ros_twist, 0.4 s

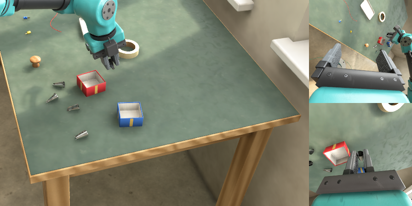R 837 5 74, 24 3 -97, 96 11 24, 17. L 563 307 257, 61 -15 -78, 36 -83 44, 94. Camera 486 -910 837, 36 64 -68, 91 -39 11

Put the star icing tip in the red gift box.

right_twist: {linear: {x: -0.117, y: -0.022, z: -0.024}, angular: {x: 0.00, y: 0.19, z: 0.14}}
right_gripper: {position: 0.000}
left_twist: {linear: {x: 0.000, y: 0.000, z: 0.000}, angular: {x: 0.00, y: 0.00, z: 0.00}}
left_gripper: {position: 0.094}
